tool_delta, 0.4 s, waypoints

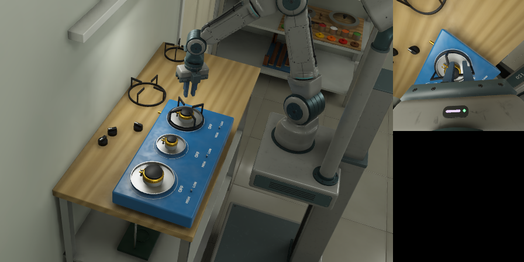R 96 1092 1447, -1 100 2, 93 0 38, 18. Base. Camera 1246, 7 66 75, 99 -11 0

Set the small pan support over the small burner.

R656541504499508521500 B500500500
